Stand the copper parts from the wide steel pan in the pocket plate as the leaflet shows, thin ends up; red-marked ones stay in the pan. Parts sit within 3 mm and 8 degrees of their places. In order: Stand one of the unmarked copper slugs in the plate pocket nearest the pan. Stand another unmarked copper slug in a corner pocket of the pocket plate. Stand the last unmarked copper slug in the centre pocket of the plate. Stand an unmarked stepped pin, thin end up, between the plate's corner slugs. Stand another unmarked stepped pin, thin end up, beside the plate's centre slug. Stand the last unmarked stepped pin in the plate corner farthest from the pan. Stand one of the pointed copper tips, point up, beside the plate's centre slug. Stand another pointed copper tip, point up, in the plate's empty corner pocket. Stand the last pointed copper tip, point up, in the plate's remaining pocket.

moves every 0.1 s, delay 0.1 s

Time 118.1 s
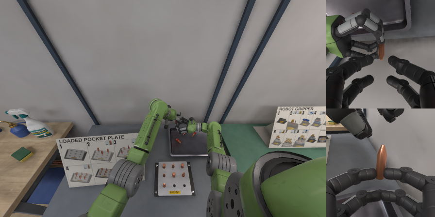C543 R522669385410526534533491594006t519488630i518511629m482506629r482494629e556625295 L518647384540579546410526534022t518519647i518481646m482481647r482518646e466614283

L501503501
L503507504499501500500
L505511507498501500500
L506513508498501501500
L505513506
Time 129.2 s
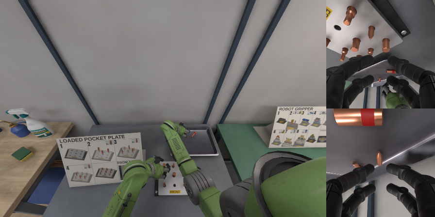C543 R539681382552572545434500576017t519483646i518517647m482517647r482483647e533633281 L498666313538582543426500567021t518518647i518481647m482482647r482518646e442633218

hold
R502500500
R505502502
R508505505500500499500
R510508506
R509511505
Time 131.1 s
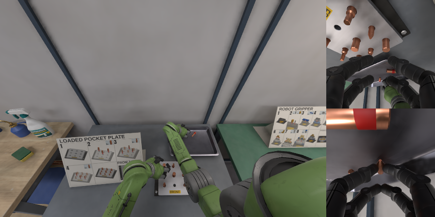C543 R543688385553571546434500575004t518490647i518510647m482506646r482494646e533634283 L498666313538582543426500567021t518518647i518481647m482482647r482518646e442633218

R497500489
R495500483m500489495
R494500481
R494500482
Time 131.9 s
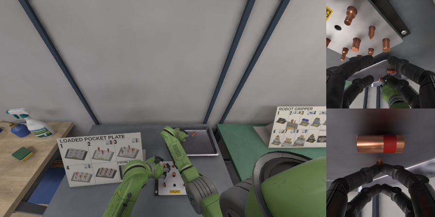C543 R539687376552571547434500575000t518494645i518507646m482506646r482495646e534635276 L498666313538582543426500567021t518518647i518481647m482482647r482518646e442633219

R499503495t500499500i500501500m500501500r500499500
Rt500498500i500502500m500501500r500498500
Rt500497500i500503500m500502500r500498500
R501502498t500497500i500503500m500503500r500497500
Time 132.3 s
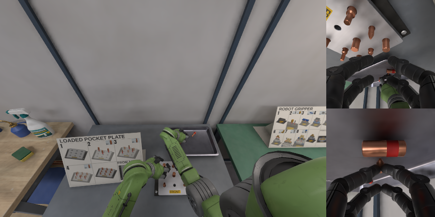C543 R538687374552571547434500575000t518493645i518509646m482508646r482493646e534635274 L498666313538582543426500567021t518518647i518481647m482482647r482518646e442633219

Rt501489501i500509500m500509500r500490500
Rt501488501i500510500m500509500r500490500
R500492499t501491501
R500478499t500498500i500503500
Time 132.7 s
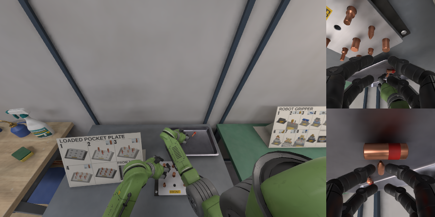C543 R538688374552572546434500575018t518483646i518517646m482515646r482485646e535635274 L498666313538582543426500567021t518518647i518481647m482482647r482518646e442633218

R500468499t500501500i500499500
R501466499m500501500
R501469500i500499500
R501474501
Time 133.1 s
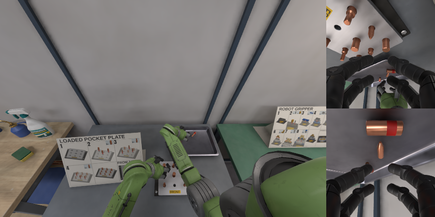C543 R538677374552572546434500575022t519481646i518519646m482518646r482482646e535633273 L498666313538582543426500567021t518518647i518481647m482482647r482518646e442633218

R501481500
hold
R500497499
hold
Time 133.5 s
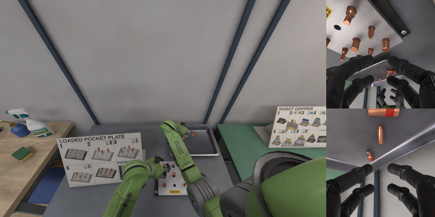C543 R539670374552572546434500575021t519481646i518519646m482518646r482482646e535632274 L498666313538582543426500567021t518518647i518481647m482482647r482518646e442633218

hold
R500500499t500498501i500503501m500503501r500497501
Rt500484504i500516504m500516504r500484504
Rt500469505i500535505m500536505r500464505
Rt500455501i500547500m500544501r500453500
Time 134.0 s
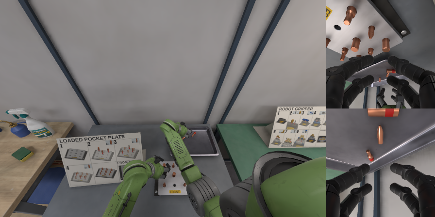C543 R539670374553571546434500575040t519471649i518528649m482528649r482473649e535631274 L498666313538582543426500567021t518518647i518481647m482482647r482518646e442633218

Rt500462496i500540496m500540496r500460496
Rt500477495i500523495
Rt500490497
hold
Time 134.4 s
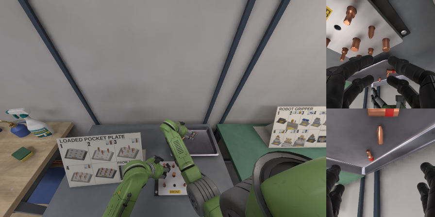C543 R539670374553571546434500575126t519428647i518572648m482572648r482428648e535631274 L498666313538582543426500567021t518518647i518481647m482482647r482518646e442633218

hold
R501500500t500502500i500500499m500499500r500501500
R503502501500500501500t500512500i500494500m500493500r500506500
R504503502499500502500t500512500i500489500m500488500r500511500
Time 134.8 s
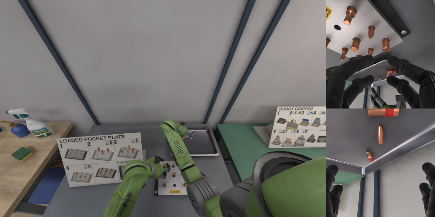C543 R539670374553572546434500575126t519427647i518573647m482573647r482427647e535632274 L498666313538582543426500567021t518518647i518481647m482482647r482518646e442633218

R505504503498500502500t500510499i500489499m500489499r500510499
R505506503497500503500t500507499i500490499m500490499r500510499
R504508503496500505500t500506500i500489500m500489500r500510500
R503510502495500506500t500505500i500488500m500488500r500511500
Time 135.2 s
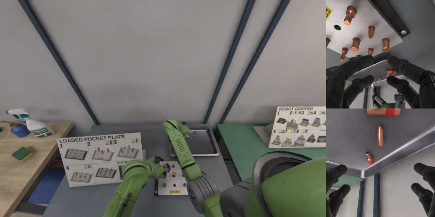C543 R541673376550575544434500575101t519441646i518559646m482558647r482441647e535631276 L498666313538582543426500567021t518518647i518481647m482482647r482518646e442633218

R503510501495500506500t500505500i500487500m500488500r500512500
R503511500495500506500t500506500i500488496m500488496r500511498
R502511500495500506500t500507500i500488491m500488491r500512493
R501510500495500505500t500508500i500487485m500487485r500512487
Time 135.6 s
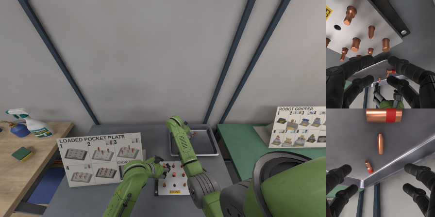C543 R542678376543582538434500575078t519448647i518543644m482543645r482455646e535631278 L498666313538582543426500567021t518518647i518481647m482482647r482518646e442633218

R501509500496500505500t500509497i500489488m500489488r500512486
R501510499496500504500t500509493i500490493m500490493r500511491
R500508499497500504500t500509490i500490498m500490498r500511496
R500507499t500512487i500489499m500489499r500510499
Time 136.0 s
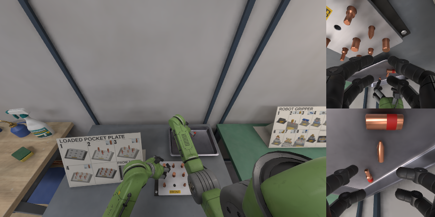C543 R542682377538587533434500575052t519460642i518528631m482528631r482471631e536630281 L498666313538582543426500567021t518518647i518481647m482482647r482518646e442633218

R500507499499500502500t500511491i500495500m500494500r500506500
R500507499t500508495i500495500m500495500r500505500
R500506499t500506499r500504500
R500505499t500505500
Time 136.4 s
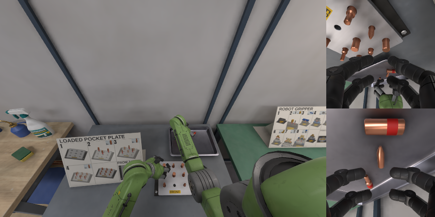C543 R542685376536588531434500575031t519473631i518520631m482519631r482479631e536630282 L498666313538582543426500567021t518518647i518481647m482482647r482518646e442633218

R500503499t500507500
Rt500503499i500498499m500498499r500502499
Rt500504498i500495497m500495497r500505497
Rt500500499i500499500m500500499r500501500
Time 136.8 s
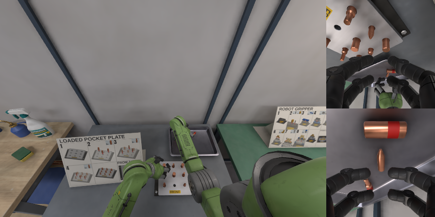C543 R542687376536588531434500575022t519479630i518518630m482517630r482482630e536631281 L498666313538582543426500567021t518518647i518481647m482482647r482518646e442633218

Rt500502499i500498499m500498499r500502499
R500499500t500502501i500503501m500503501r500497501
R502500501
R504501503i500502501m500502501r500498501
R505503504i500501501m500501501
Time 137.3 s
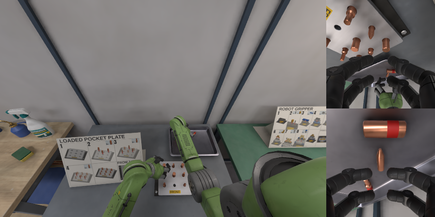C543 R542687377536588531434500575019t519482630i518517630m482517630r482483630e536631282 L498666313538582543426500567021t518518647i518481647m482482647r482518646e442633218

R506504505500499500500
R505506504
R504507504
R502508501
